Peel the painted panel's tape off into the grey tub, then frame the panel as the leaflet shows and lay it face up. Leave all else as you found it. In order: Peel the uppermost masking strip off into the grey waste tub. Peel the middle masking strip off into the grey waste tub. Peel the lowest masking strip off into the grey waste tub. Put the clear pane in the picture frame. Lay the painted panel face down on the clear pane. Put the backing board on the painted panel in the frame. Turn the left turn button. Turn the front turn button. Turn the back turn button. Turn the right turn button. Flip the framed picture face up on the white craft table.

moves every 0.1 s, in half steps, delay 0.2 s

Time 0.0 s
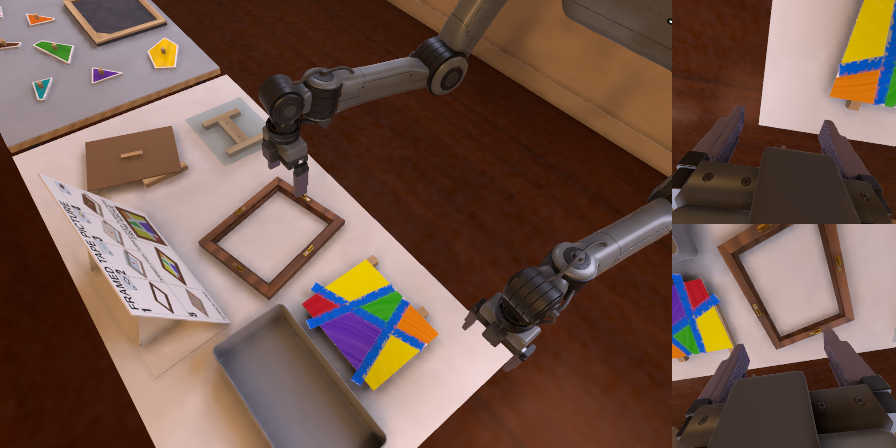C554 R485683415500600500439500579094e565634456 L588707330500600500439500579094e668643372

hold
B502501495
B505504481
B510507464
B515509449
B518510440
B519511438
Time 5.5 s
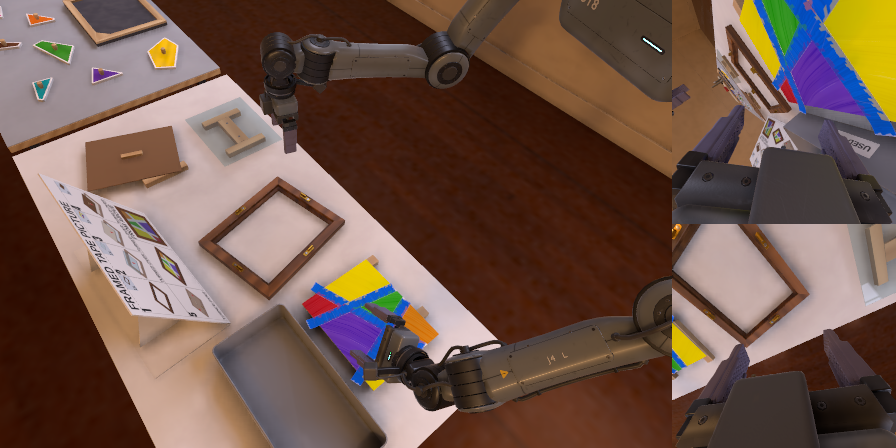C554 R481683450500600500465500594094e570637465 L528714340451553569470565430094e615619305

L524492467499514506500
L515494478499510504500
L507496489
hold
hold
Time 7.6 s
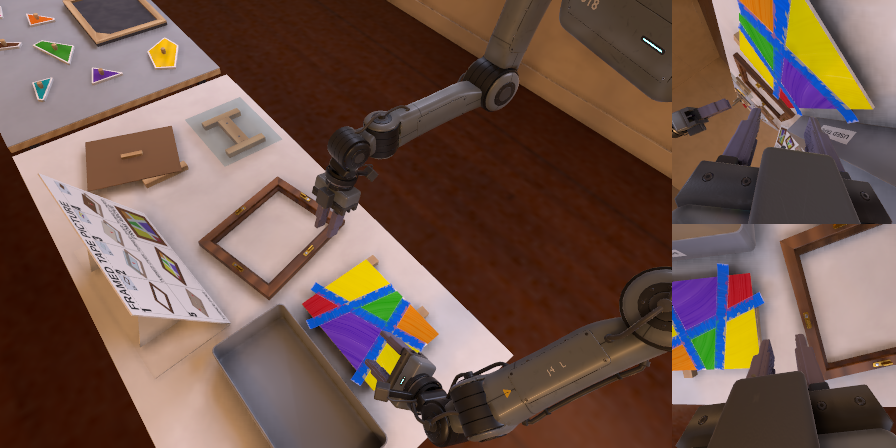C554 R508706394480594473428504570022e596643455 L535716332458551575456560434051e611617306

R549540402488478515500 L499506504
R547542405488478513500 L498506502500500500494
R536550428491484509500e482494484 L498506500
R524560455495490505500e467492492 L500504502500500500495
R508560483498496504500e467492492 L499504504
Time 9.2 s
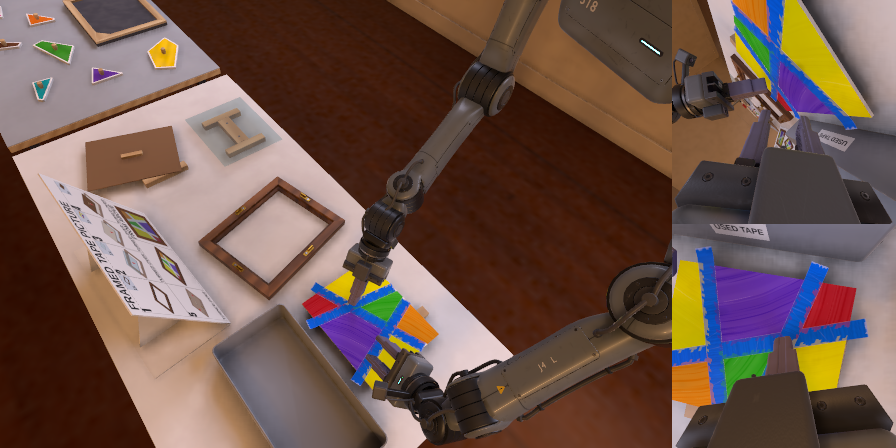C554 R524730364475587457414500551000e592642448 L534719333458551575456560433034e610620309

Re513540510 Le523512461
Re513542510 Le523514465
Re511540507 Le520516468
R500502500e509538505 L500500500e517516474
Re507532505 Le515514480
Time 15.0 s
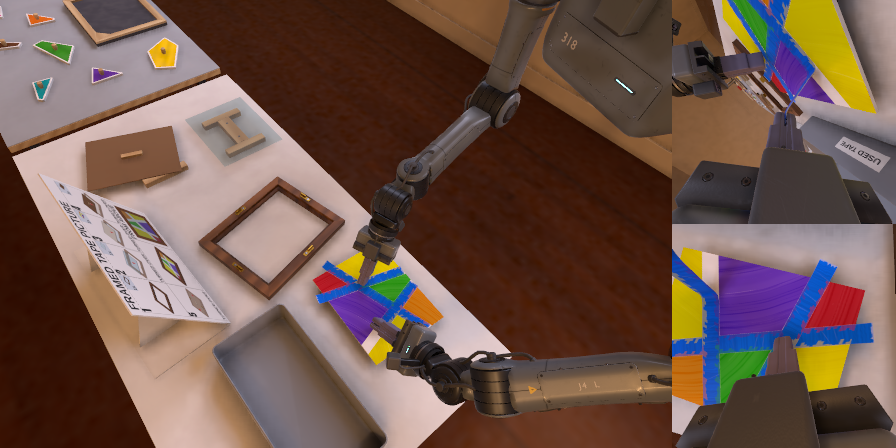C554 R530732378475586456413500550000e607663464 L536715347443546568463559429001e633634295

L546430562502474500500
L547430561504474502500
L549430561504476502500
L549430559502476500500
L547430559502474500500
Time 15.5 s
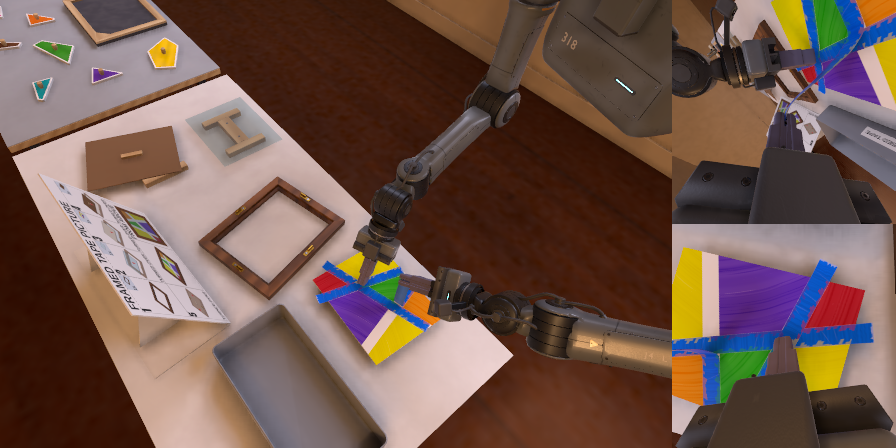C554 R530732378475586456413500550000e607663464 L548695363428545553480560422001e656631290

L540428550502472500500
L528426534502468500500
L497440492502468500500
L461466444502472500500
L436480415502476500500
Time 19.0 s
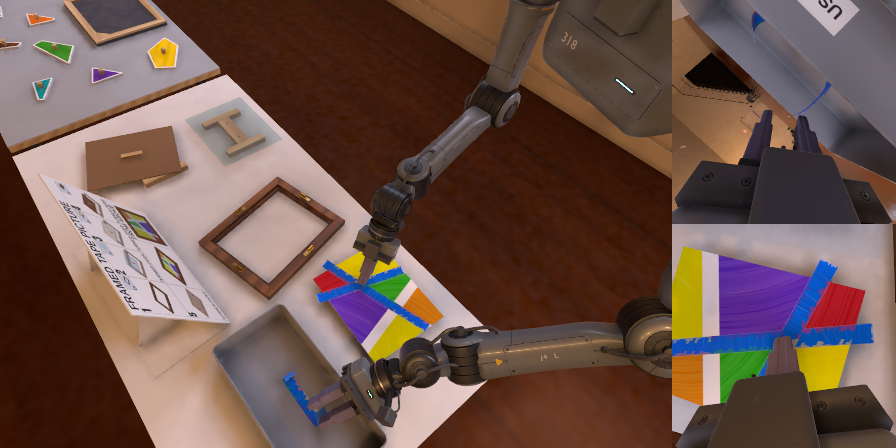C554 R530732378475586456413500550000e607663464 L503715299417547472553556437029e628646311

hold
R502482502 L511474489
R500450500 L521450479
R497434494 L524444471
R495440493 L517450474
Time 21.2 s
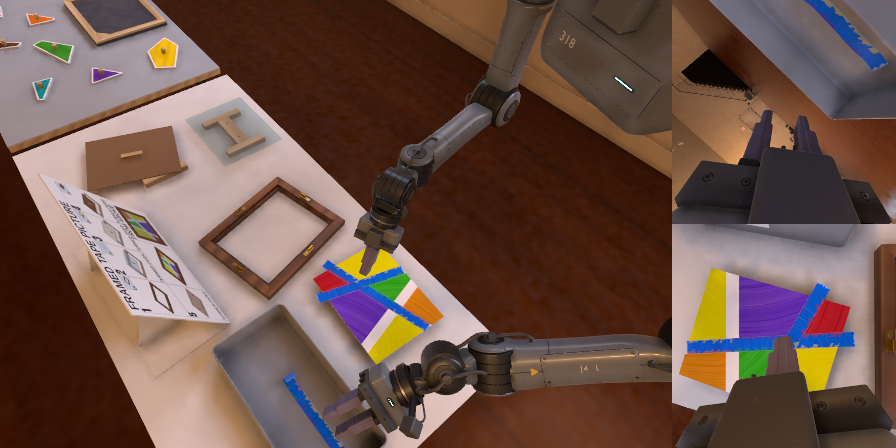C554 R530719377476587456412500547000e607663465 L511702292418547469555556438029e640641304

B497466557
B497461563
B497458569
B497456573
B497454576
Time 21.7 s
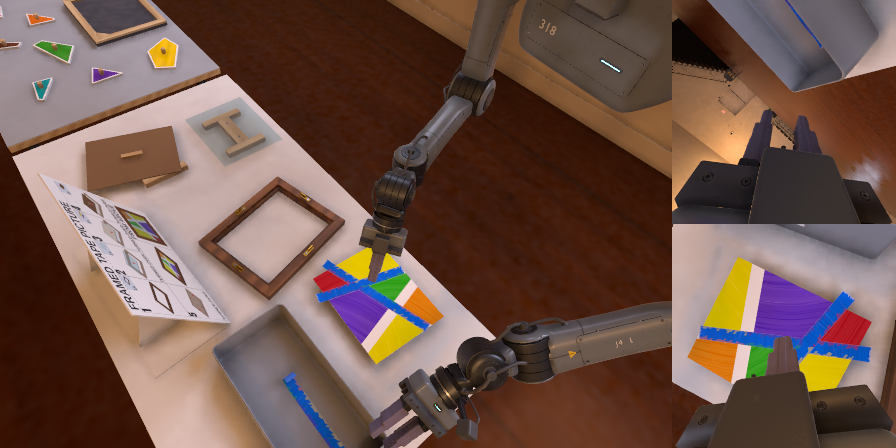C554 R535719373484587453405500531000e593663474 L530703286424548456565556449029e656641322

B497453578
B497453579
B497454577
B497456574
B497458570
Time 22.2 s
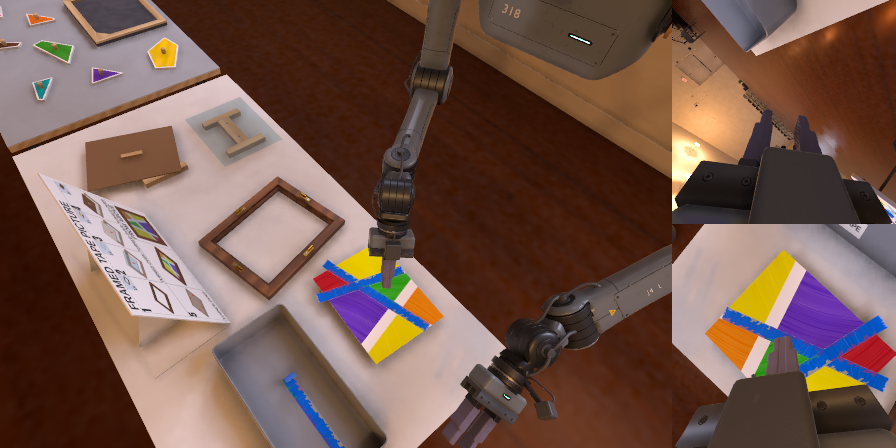C554 R543719369500587450400500500000e569663482 L566703285442548434578556472029e674641355

B497461565
B497465558
B497470551
B498475542
B498481533
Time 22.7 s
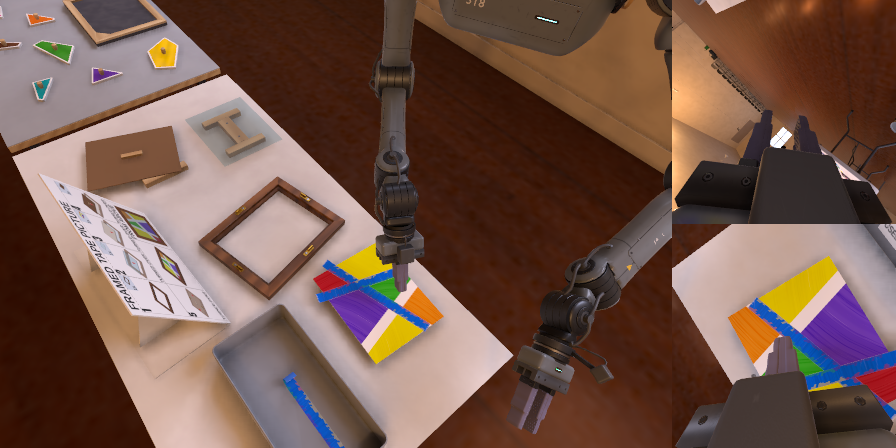C554 R550719367512587452403500476000e546663483 L593703291459548422582556491029e681641388

B498487523
B499493512
hold
hold
hold
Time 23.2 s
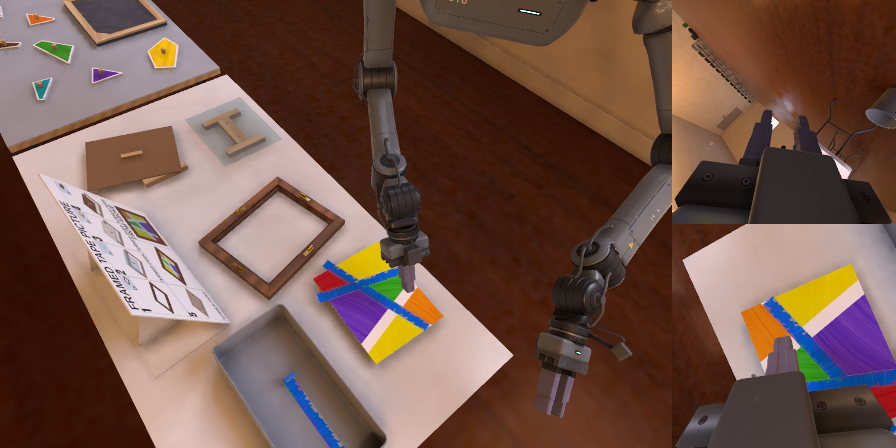C554 R555719367518587454407500463000e537663482 L607703297470548417583556502029e682641402

hold
hold
hold
R486498500491486509513 L486504514510496503500
R470496500481470520500 L470510528521492507496
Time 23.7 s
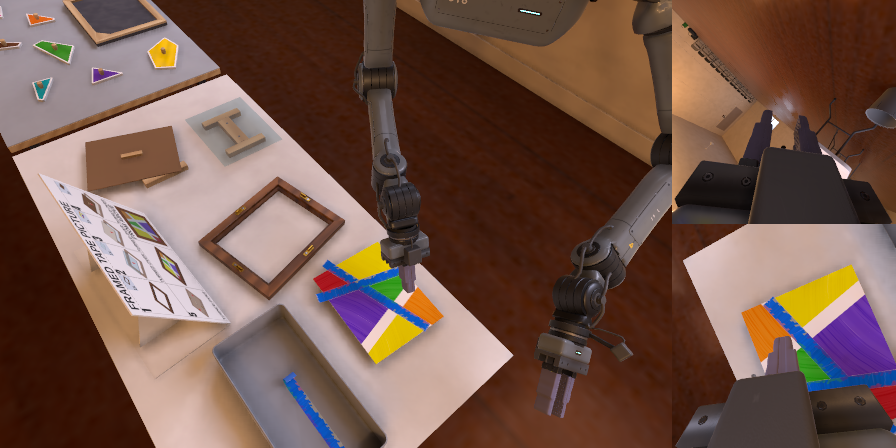C554 R555719366518587453407500463000e537663482 L607703297470548417583556502029e682641402

R451496502474458529500 L452516542531490508500
R443494501467446536500 L445518547537488511492
R441492502463440540500 L441520553541486511500
R441492504461440539500 L438522560543486512494
R441492504463440540500 L435522564545486514500
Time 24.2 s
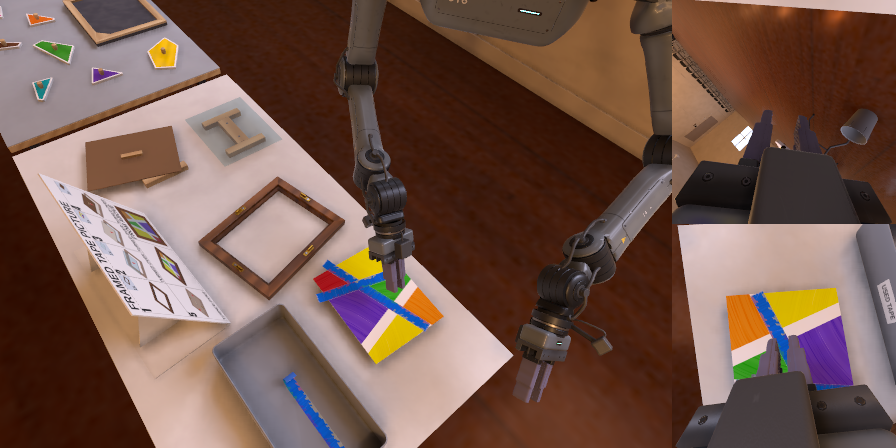C554 R546718367517580443425473439013e522663486 L598706305472563427578559521024e678644403

R443490503463440540505 L433520564547486514482
R443490503461438539500e418468510 L433518562547484512500
R441492504463440540504 L431518564547484512500
R445494507463440540500 L431518566547486514500
R445492505461440539503 L431518564545486514500e403514518
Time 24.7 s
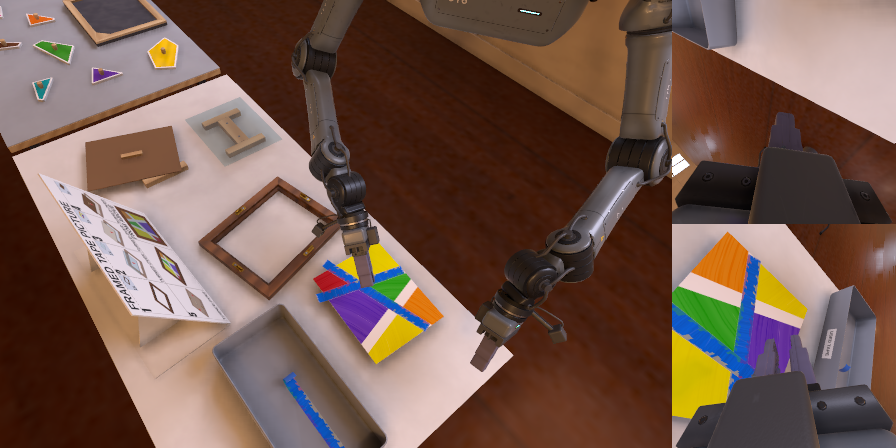C554 R530715367527564428486429431018e496656491 L581711322472585455566551555000e661651406

R445492507463438540500 L433516564545484512500
R444492509463440540505 L431516566547486512500
R444492509463440540500 L431514564547486514500
R448494509463440540503 L433514564545486512500
R448500509463440540500 L440520555539488511500
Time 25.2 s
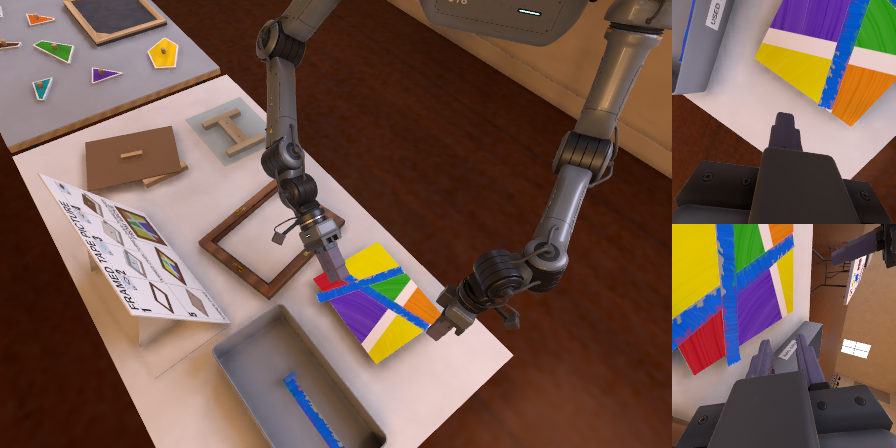C554 R516714369545553428542417465030e477644487 L564715338465593486552531580000e635654410

R451510508465444536500 L452530544531490508500
R469536502477462525500 L468536532524492505500
R492562497488480515500 L477538521516494504500
R509566495495490505500 L491542511508496503500
R509554493 L499538504
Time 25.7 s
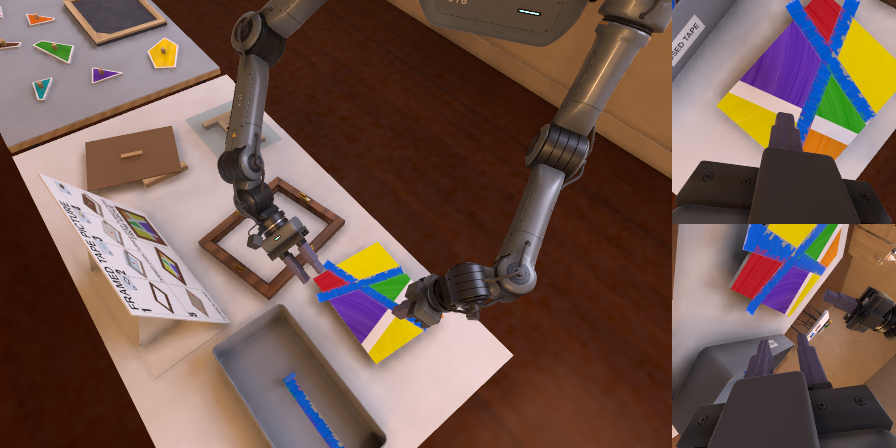C554 R501716372563550441574437526033e468635474 L546723354455588516539503592000e621648407

R502530496 L500522500
R500510500 L500508498
hold
hold
R509510491 L502506500
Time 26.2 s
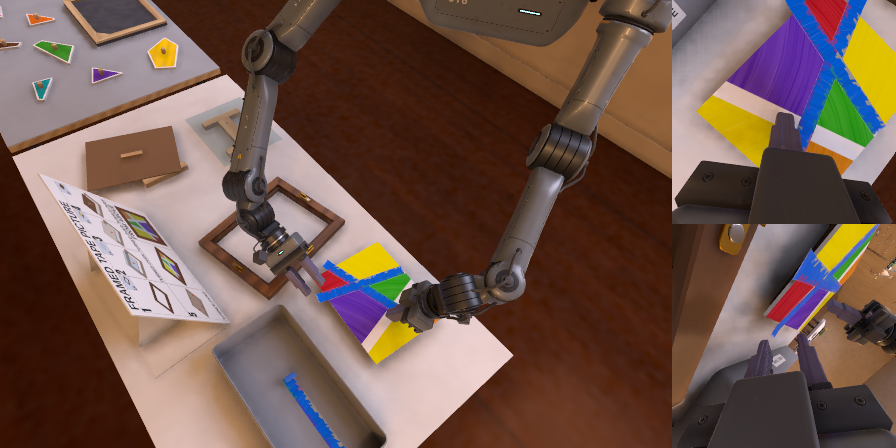C554 R502728371565550443574440530033e474639465 L545730355454587519538500593000e620646404

R518520486 L500514502
R525522481 L500516500
R518518482 L500514498
R509508489 L500508500
R502502496
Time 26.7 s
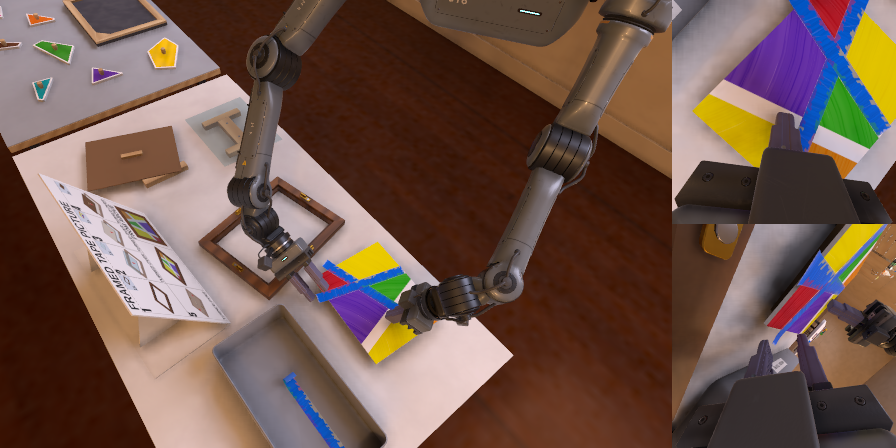C554 R505730369565550443574440530033e478640461 L545732355454587518537500593000e619645403

hold
R500500502500500500467
hold
hold
hold
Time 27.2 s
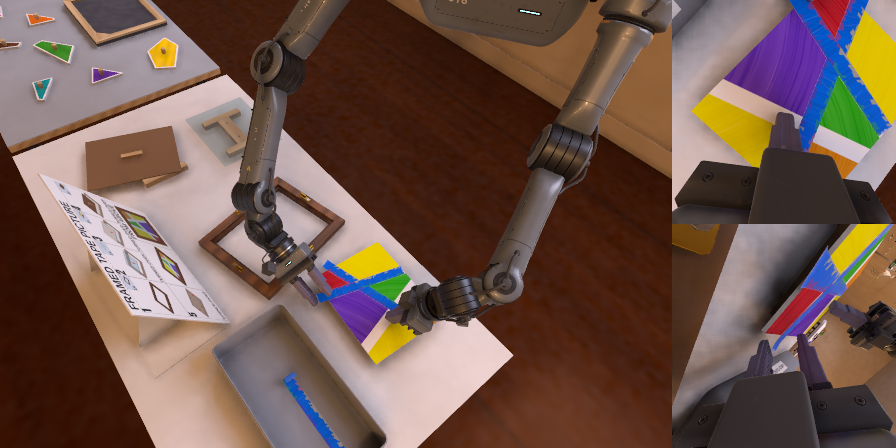C554 R507732366565550443574440530033e479641459 L545733355454587519538500593000e619645403

hold
hold
hold
hold
R498486502500502502500
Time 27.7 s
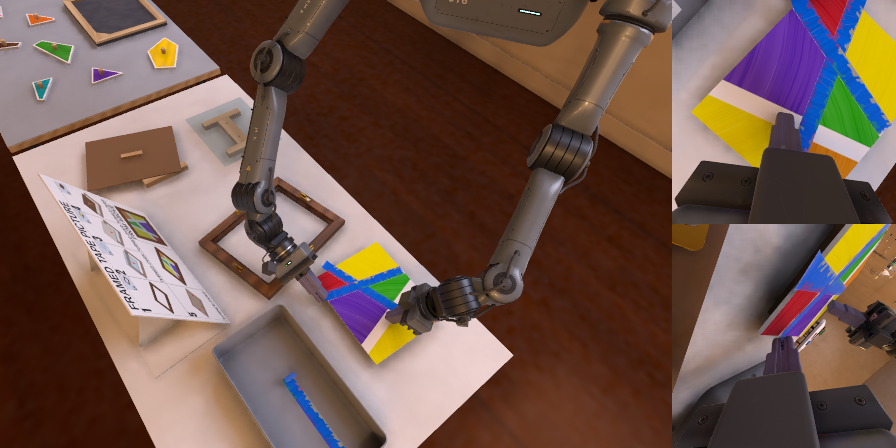C554 R507732366565550443573439531001e479641459 L545732355454587519538500593000e619645403

R503468504
R519454511500508500500
R538444517500514500500
R555438525500520500500
R563430526498522498500
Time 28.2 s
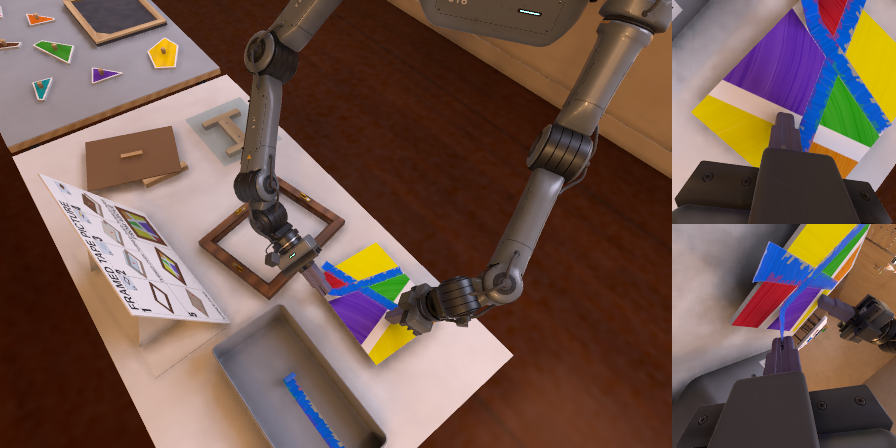C554 R510724368562550440575440527001e475640467 L545732355454587519538500593000e619645403

R567428529498522498500e501504587
R567428529498524498500
R569430531498524498500
R569430529498522498500
R567430529500522498500
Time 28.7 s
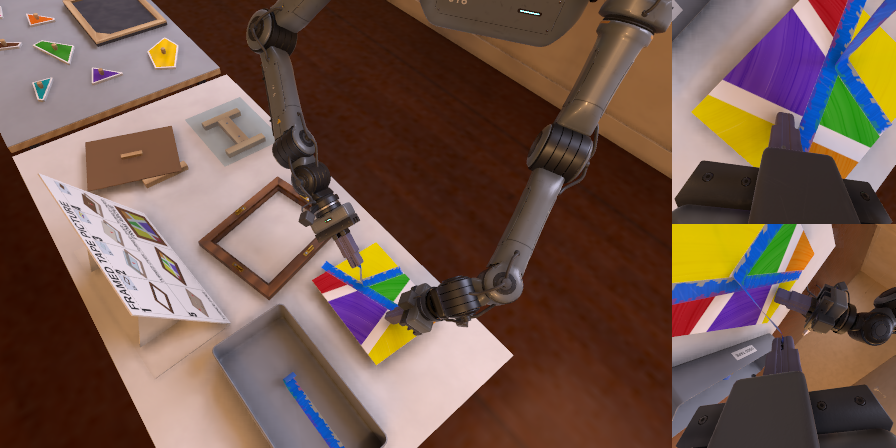C554 R527705376548550428579439511001e473641491 L545733355453587518538501593000e619645403

R567430529500524498500
R567430531498524498500
R565432527498524498500
R547430512498528498500
R523430493498530498500
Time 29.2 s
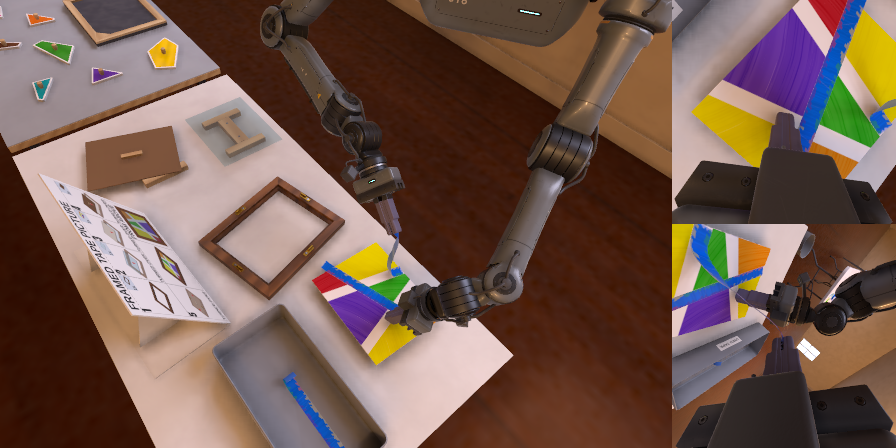C554 R545686384532548418578438493001e479644504 L545733355453587518538501593000e619645403

R477452463500528498500
R438476435500522498500
R419484423500520500500
R419488425500520500500
R421488425500520498500e500506454
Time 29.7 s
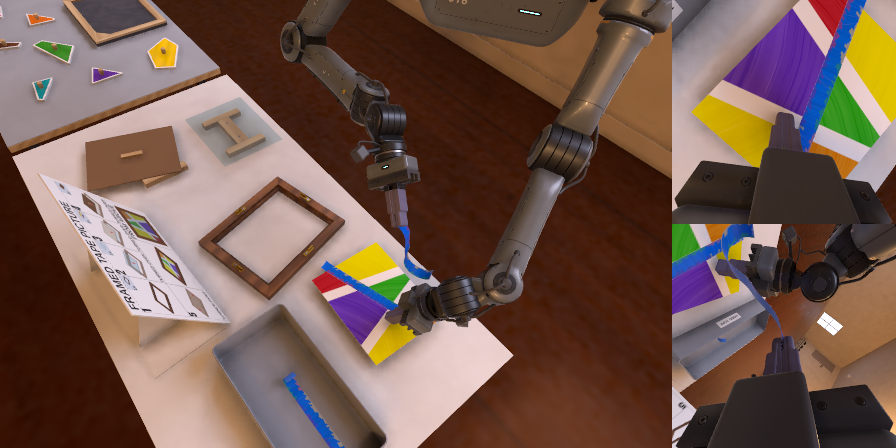C554 R544673377513548413574436476001e491652503 L545732355453587518538501593000e619645403

R419488425500520498500e502506450
R419488427500520498500e501506448
R419488427500518500500e501504444
R419488427500518500500
R419488427500520498500
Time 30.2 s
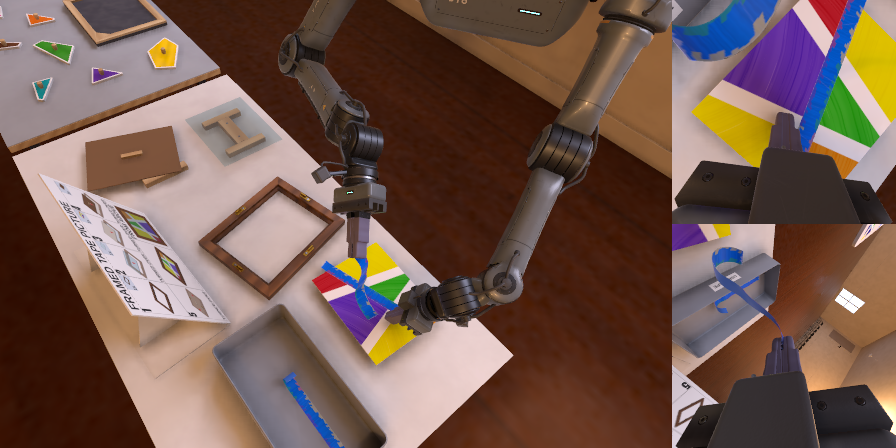C554 R521670356497548412567436463001e490653489 L545732355453587518538501593000e619645403

R418488429500520498500
R420488429500520500500
R421488427500520500500
R422494429500520500500e511488431
R433522441500516500500
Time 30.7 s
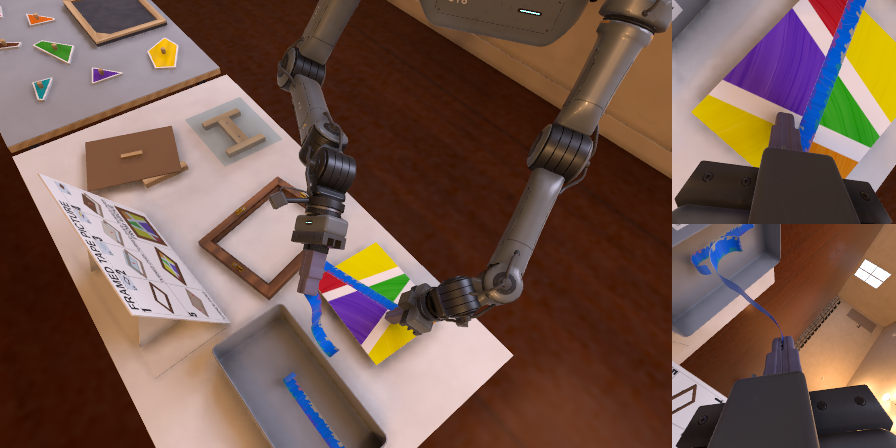C554 R496666333480548414558435451001e491652471 L545733355453587518538501593000e619645403

R451556457502512502500
R473584478503508504500
R493602495505502505500
R501612504505500505500
R503612504505500505500
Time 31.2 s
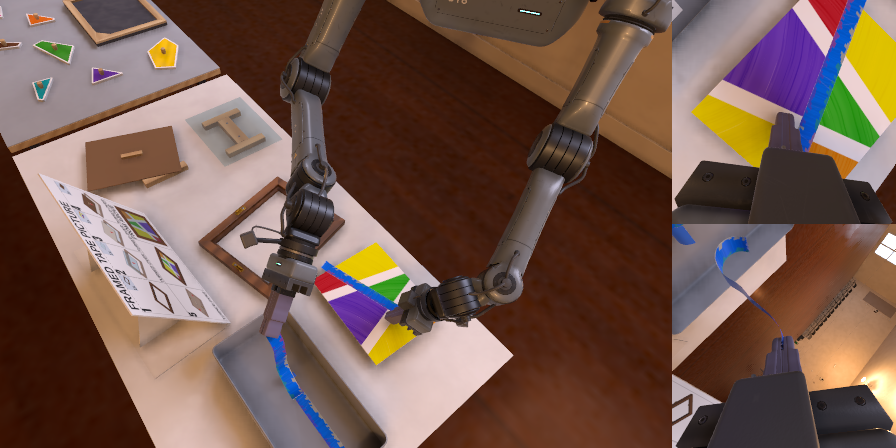C554 R483679321470549418553437443001e494650457 L545733355453587518538500593000e619645403

R502610502505500505500e535506476
R500604502
R502588502504500502500
R500564502504500502528
R502534502
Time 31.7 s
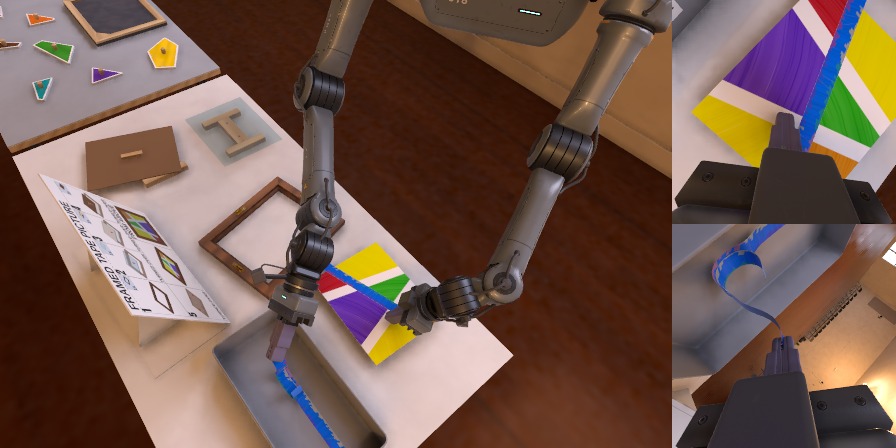C554 R483708321468551420555441441001e502651451 L545732355453587518538501593000e619645403

hold
R500502502
hold
hold
hold
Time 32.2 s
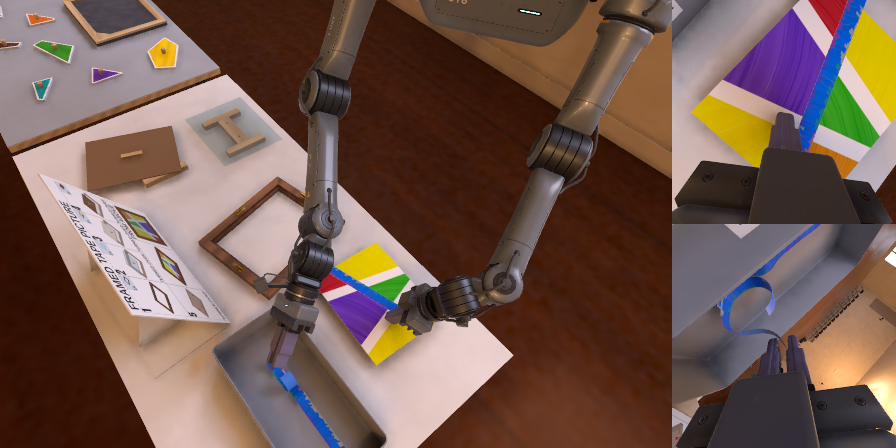C554 R483715321468551420556442441011e505650448 L545732355453587518538501593000e619645403

hold
hold
hold
hold
hold
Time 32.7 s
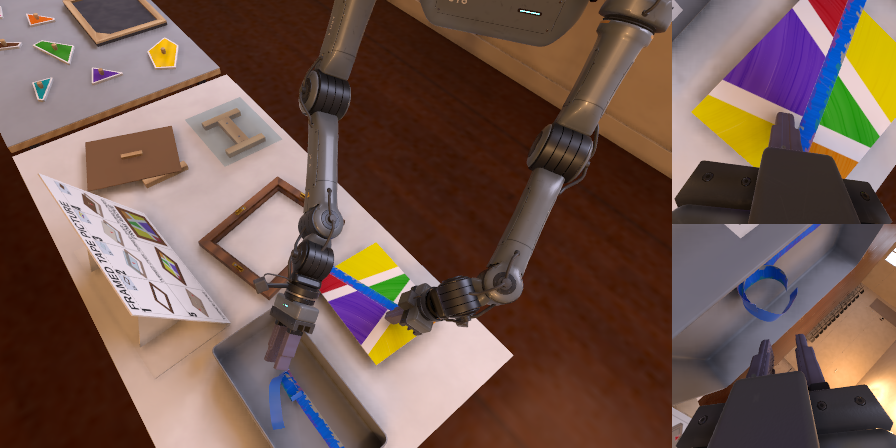C554 R483715321468551420556442440029e505650447 L545733355453587518538501593000e619645403

hold
hold
hold
hold
hold
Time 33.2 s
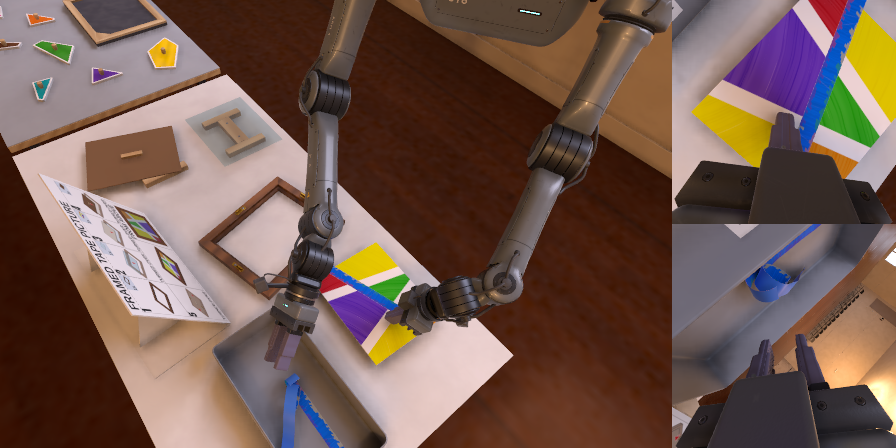C554 R483715321468551420556442440029e505650447 L545732355453587518538501593000e619645403

hold
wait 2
R488474513 L502486502
R480452530502498498500 L501462504502498500500
R488452561505488491500 L496444514500486500500e505534557
R507464590511476481500 L497442524500472500500e505548589
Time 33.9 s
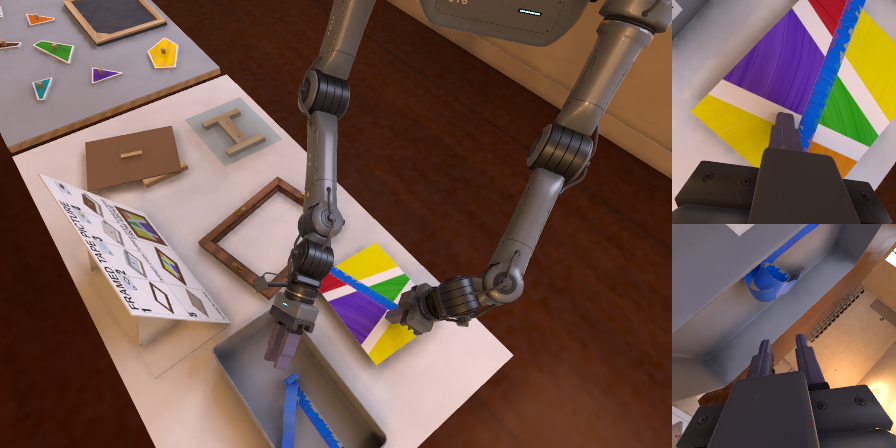C554 R482712322468551420556442440029e503650450 L546731355454587518537500593000e620646404

R527490616516466474500 L499460538500456500500e517550599
R544512625516458468500 L501478540500446500500e535546601
R552520624517456466500 L500488544500440500500e543538604
R552522626519454464500 L502496547500436500500
R550522629521454464500 L500500548500434500500
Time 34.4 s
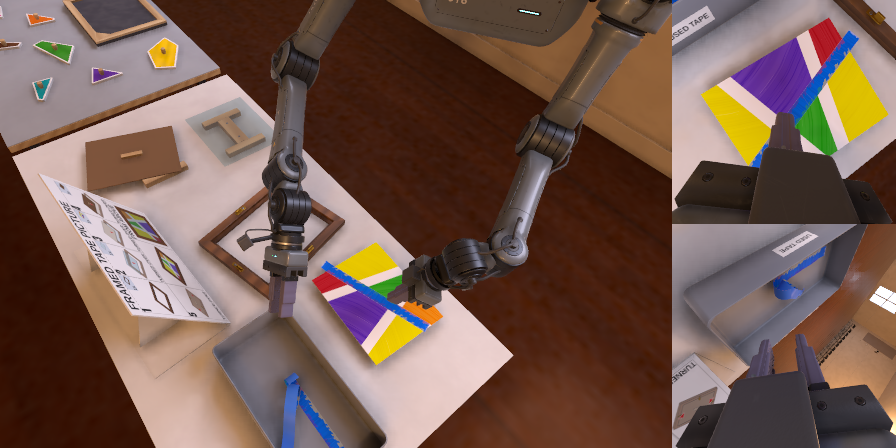C554 R486706347498563422558438448029e486650478 L545719362450587503507500600000e624657426

R549522631521454464500 L500500546500436502500
R550524628519456464500e470474526 L502504545500440502500
R547530617519460466500 L505514541500444500500
R536550581513472476500 L506530533498454500500
R523566537506486487500 L505540521498468500500
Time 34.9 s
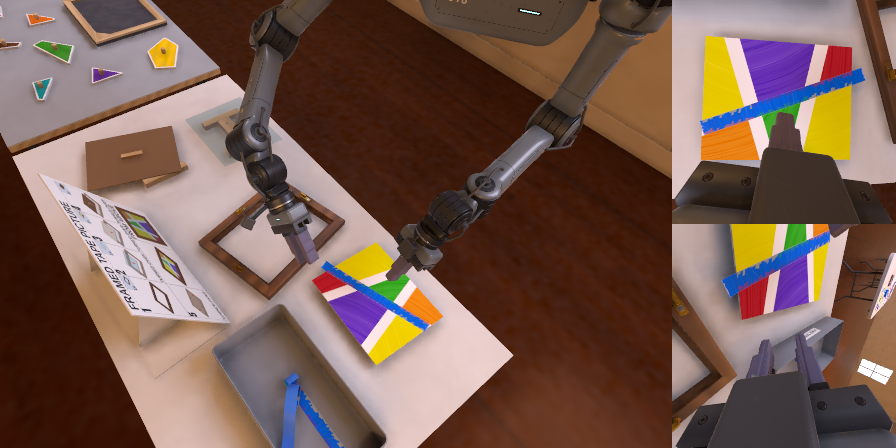C554 R499712382548568444556427460029e474642492 L545719375456587475450499586000e639663446

R517570508503494494500 L505544509500484498500
R510558497 L502540500
R502532496 L500524498
R500512500 L500510500
L500502502500500500500
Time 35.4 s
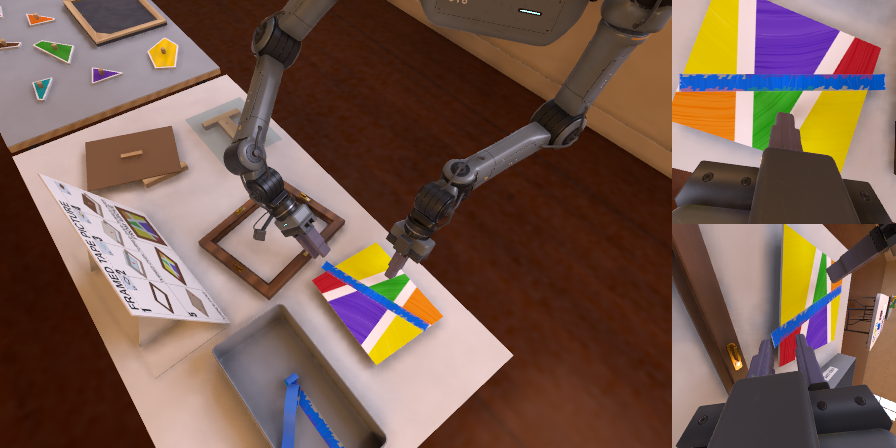C554 R506727393563564456553423463029e476644486 L546729380465587465429500571000e640663447

hold
R500502498 L500500498
R505512491 L500508498
R511522481 L498514498
R517524480 L499516496
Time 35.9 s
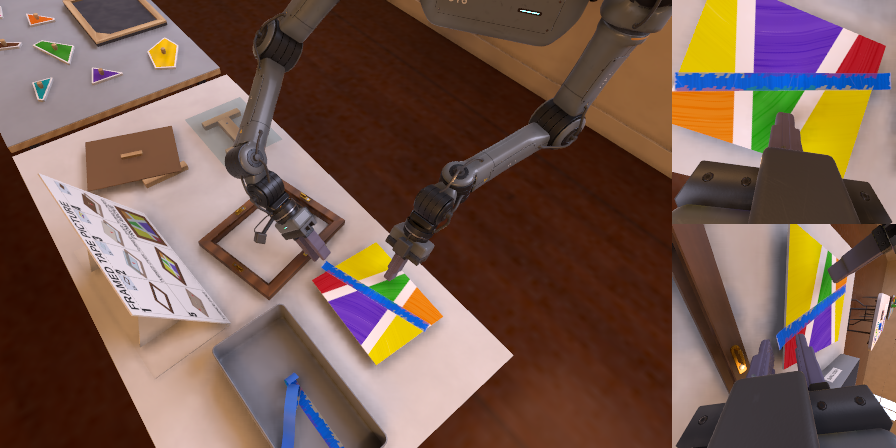C554 R506729393562564456553424463029e477644485 L546730380465587465429500571000e640663447

R518520484 L496514498
R511514493 L498508500
hold
R498500500500500500500
R498498500500500500471
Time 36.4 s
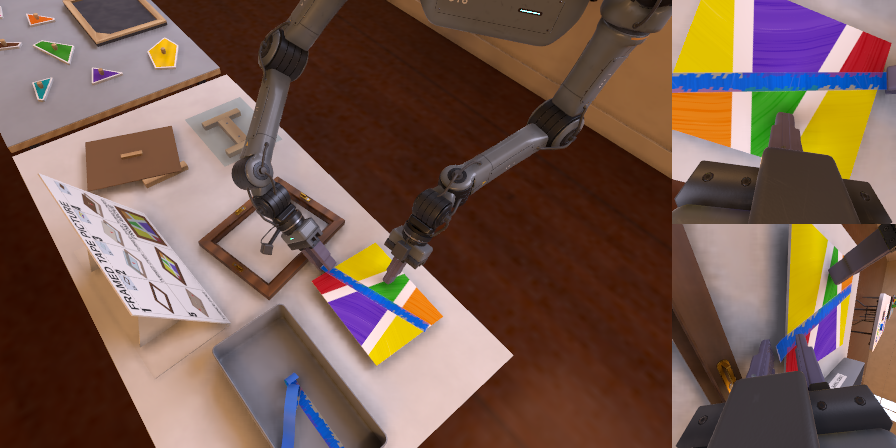C554 R510734389562564456553423463029e480647479 L546732380465587465430500571000e639663446

hold
hold
hold
hold
hold
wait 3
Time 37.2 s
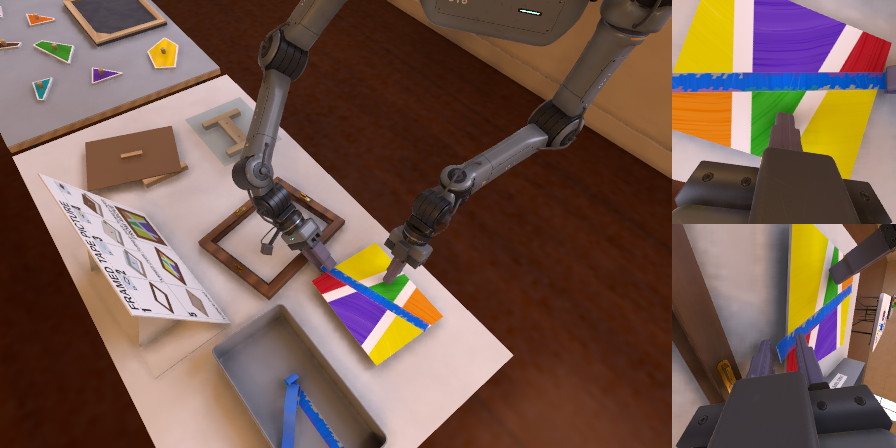C554 R510734389562564456553423463029e480647479 L546732380465587465429500571000e639663446

hold
hold
hold
hold
hold
R495490505
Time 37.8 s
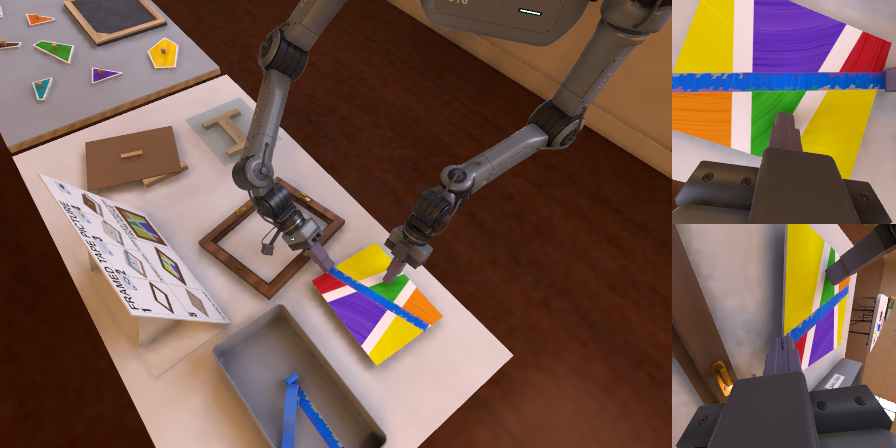C554 R510733388563563455552423464002e480647479 L546732380465587465430500571000e639663446

R498470502502502502500
R516452488502508500500
R533442476500514500500
R549434466498518500500e518514535
R557430461500520500500e525518527
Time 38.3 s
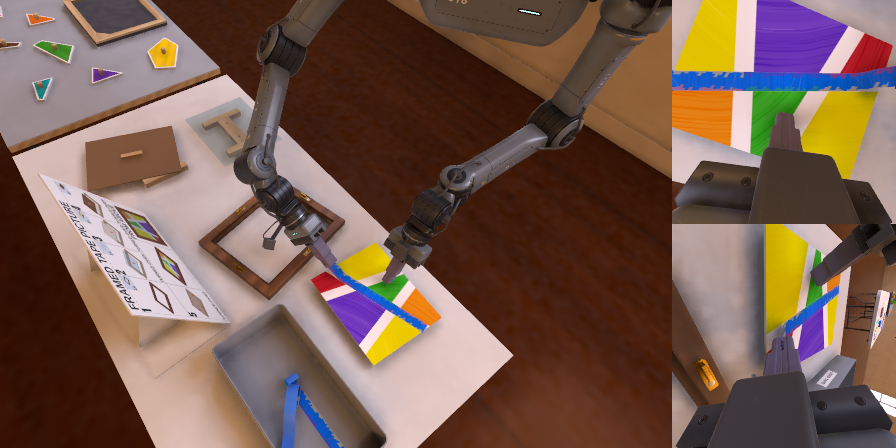C554 R511727388562564454552423462002e479646483 L545732380464587465430500571000e639663446

R562428460500520500500e526518517
R560426457498520500500e529516510
R560426459498520498500
R562428460498520498500
R562430460498520500500
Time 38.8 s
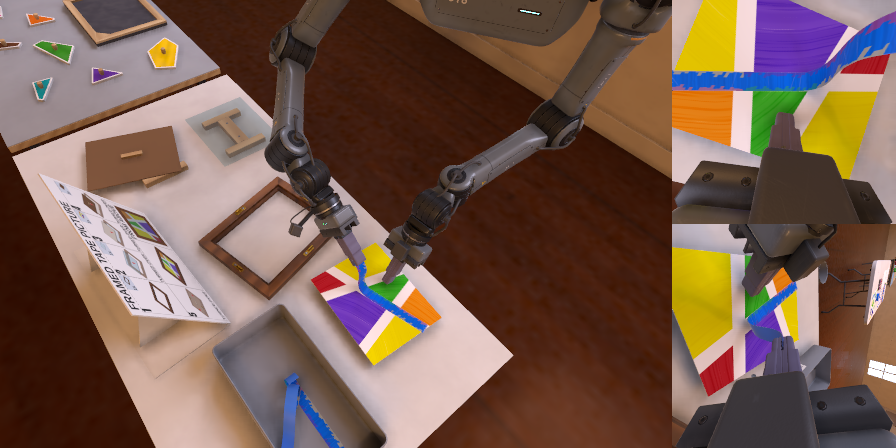C554 R528706376551564442543423453002e485650490 L545732380464586465430500571000e639663446

R560428459498520500500
R558428459498520500500
R560428459498520500500
R560428459498522498500
R559428461500522498500e556520457
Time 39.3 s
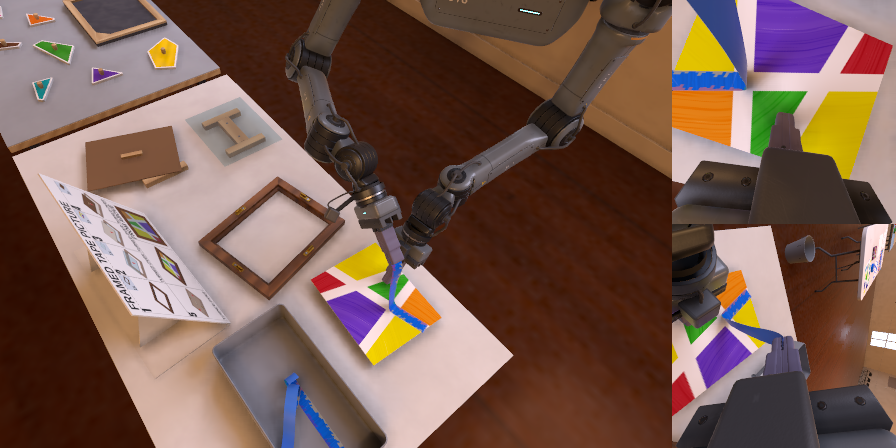C554 R545686365539563433533422447002e495655485 L545732380464586465430500571000e639663446

R557426461500520500500e557516449
R554428459498520500500
R530428455498526500500
R498432455498530500500
R450452463498530500500
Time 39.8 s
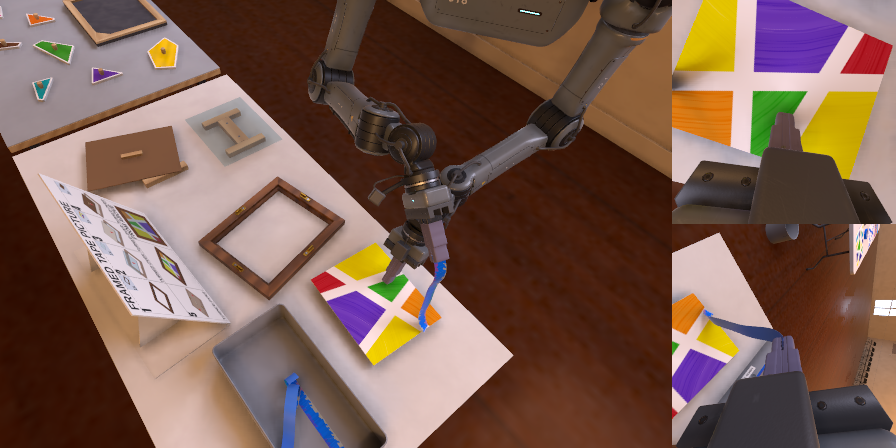C554 R560666353525562425521421442002e508659472 L545732380464586465430500571000e639663446

R409474470498530500500
R390484476498528500500
R390486478498526500500
R392486478498526500500
R390486478498528500500e482492496
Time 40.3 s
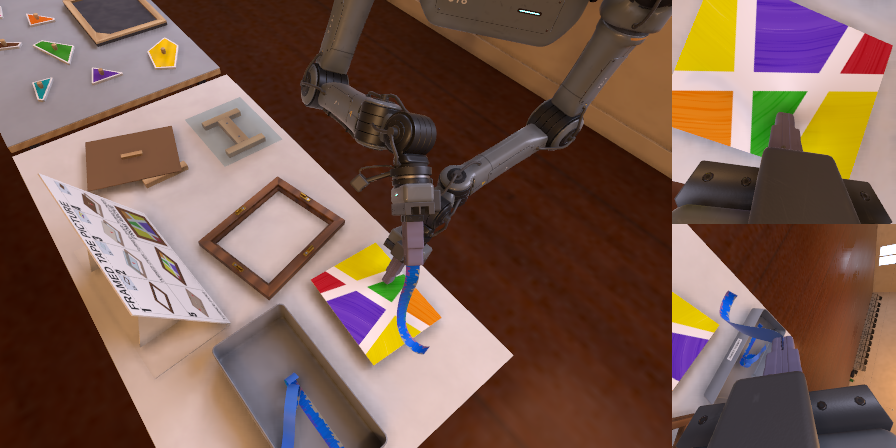C554 R541656344504560420504420440002e505657464 L545732380464587465430500571000e639663446

R390486478498526500500e485492492
R392488478500526500500e477486489
R390486480500528500500e472482484
R390486480498528500500
R392490480498526500500
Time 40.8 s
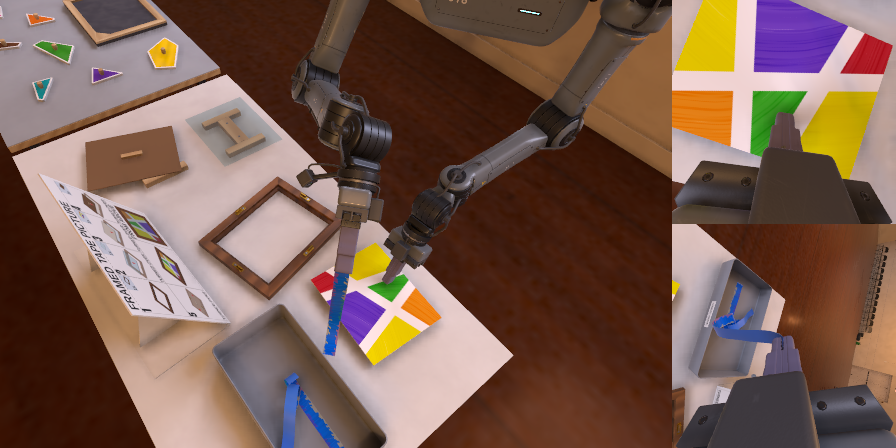C554 R510652338484560421489420441002e500654463 L545732380464587465430500571000e639663446

R398498481500524500500
R425536486502518498500
R457576492504512499500
R482602500504506497500
R496608499504502497500
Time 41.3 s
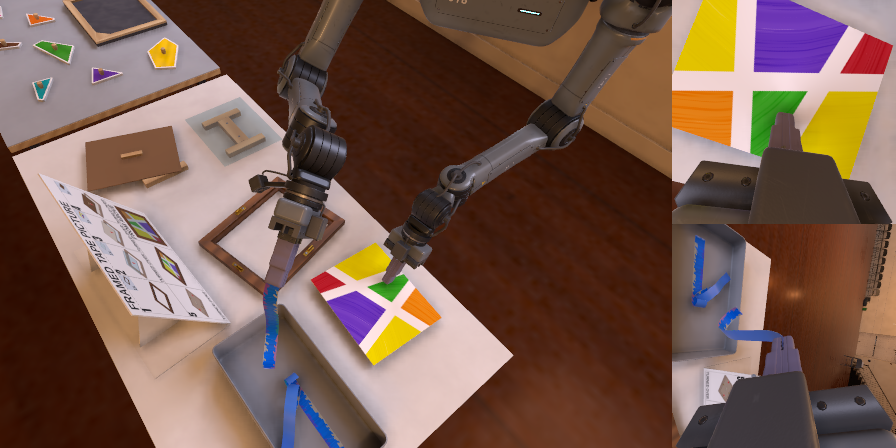C554 R485656333469560427476420445002e492649459 L545732380464587465430500571000e639663446

R502610502506500497500
R502610502506500497500
R504610502506500497500
R502608500506500499500
R502606500506500499500e526508487
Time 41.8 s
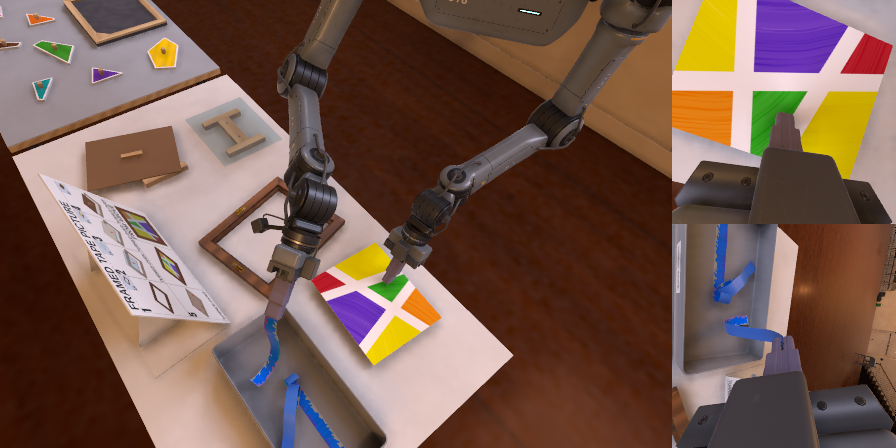C554 R483686333469565431473424441002e492650461 L545732380464587465430500571000e639663446

R502604500504500497500
R502588502504500497500
R500562502504500499528
R502532502502500498500
R502510502
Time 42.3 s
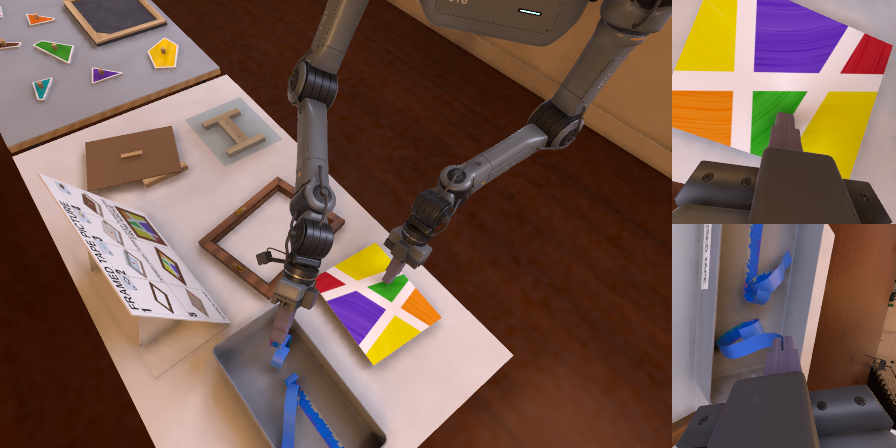C554 R483712333470569434472427437002e498652457 L545732380464587465430500571000e639663446

hold
hold
hold
hold
hold
